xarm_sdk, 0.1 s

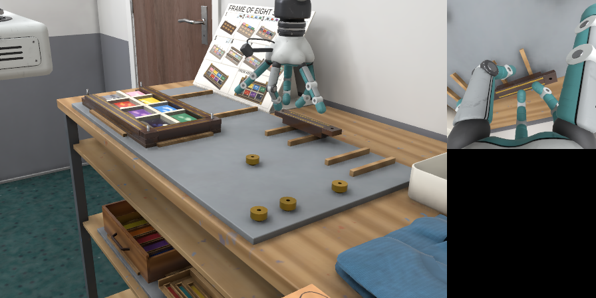R 675 -74 90, -2 1 -100, 97 24 -2, 43, tips 0 -30 146, 113 -37 129, 17 24 147, -17 24 146, -112 -37 130. Base. Camera -13 -855 369, 51 78 -36, 83 -55 0
arm.set_servo_cartesian([674.6, -73.8, 90.2, -178.9, -0.7, 103.8])
arm.set_gripper_position(230)
arm.move_thumb(0.0, -29.6, 146.4)
arm.move_index(113.0, -36.9, 128.9)
arm.move_middle(16.9, 24.0, 146.8)
arm.move_ring(-17.1, 23.6, 146.4)
arm.move_little(-112.4, -36.6, 129.5)
base.move(0.0, 0.0, 0.0)

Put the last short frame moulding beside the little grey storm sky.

arm.set_servo_cartesian([711.7, -94.3, 81.0, -179.9, -0.2, 92.3])
arm.set_gripper_position(232)
arm.move_thumb(0.0, -30.3, 146.8)
arm.move_index(113.8, -37.2, 128.3)
arm.move_middle(17.0, 24.3, 146.9)
arm.move_ring(-17.7, 23.5, 146.4)
arm.move_little(-112.6, -36.8, 129.2)
